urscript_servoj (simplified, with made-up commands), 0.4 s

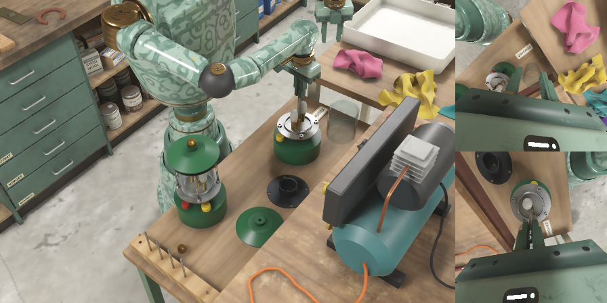R joints 82 -1 -84 81 -141 115 141, 425 76 250, 0 1 -100, -99 14 0, 7. L joints 107 67 -102 122 125 -104 37, 389 303 307, 1 0 -100, 76 65 0, 35. Torso joints 389. Base. Camera 1049 -919 1209, -48 50 -72, 77 64 -6
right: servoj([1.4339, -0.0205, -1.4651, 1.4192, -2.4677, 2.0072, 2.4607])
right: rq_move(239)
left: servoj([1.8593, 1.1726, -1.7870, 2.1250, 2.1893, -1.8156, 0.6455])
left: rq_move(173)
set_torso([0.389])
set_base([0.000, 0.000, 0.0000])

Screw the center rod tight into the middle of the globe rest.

right: servoj([1.4331, -0.0207, -1.4653, 1.4178, -2.4698, 2.0082, 2.4640])
right: rq_move(216)
left: servoj([1.8597, 1.1717, -1.7870, 2.1247, 2.1897, -1.8159, 0.6461])
set_base([0.000, 0.000, 0.0002])
